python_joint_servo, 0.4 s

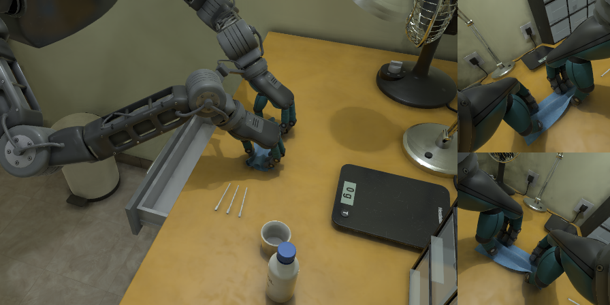R joints 44 26 -43 93 39 -70 28, 626 -84 915, -1 16 -99, 95 30 4, 25, tips 15 25 125, 21 67 126, 4 63 124, -12 60 122. L joints 48 15 -54 92 18 -82 60, 613 -1 916, 5 -15 -99, -100 -6 -4, 24, tips 15 -25 124, 21 -64 126, 4 -64 125, -13 -62 123. Torso joints 331. Base. Camera 865 -679 1561, -34 62 -71, 88 48 0
right.servo_j([0.775, 0.456, -0.755, 1.622, 0.684, -1.223, 0.486])
right.gripper.move(0.025)
right.move_thumb(0.015, 0.025, 0.125)
right.move_index(0.021, 0.067, 0.126)
right.move_middle(0.004, 0.063, 0.124)
right.move_ring(-0.012, 0.060, 0.122)
left.servo_j([0.846, 0.256, -0.939, 1.604, 0.322, -1.423, 1.050])
left.gripper.move(0.024)
left.move_thumb(0.015, -0.025, 0.124)
left.move_index(0.021, -0.064, 0.126)
left.move_middle(0.004, -0.064, 0.125)
left.move_ring(-0.013, -0.062, 0.123)
torso.move(0.331)
base.move(0.000, 0.000, 0.000)

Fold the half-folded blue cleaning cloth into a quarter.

right.servo_j([0.768, 0.461, -0.753, 1.623, 0.688, -1.224, 0.486])
right.gripper.move(0.071)
right.move_thumb(0.015, 0.004, 0.124)
right.move_index(0.021, 0.087, 0.125)
right.move_middle(0.004, 0.095, 0.124)
right.move_ring(-0.012, 0.093, 0.120)
left.servo_j([0.840, 0.259, -0.941, 1.607, 0.322, -1.425, 1.052])
left.gripper.move(0.075)
left.move_thumb(0.015, 0.000, 0.123)
left.move_index(0.021, -0.087, 0.125)
left.move_middle(0.004, -0.093, 0.125)
left.move_ring(-0.012, -0.088, 0.122)
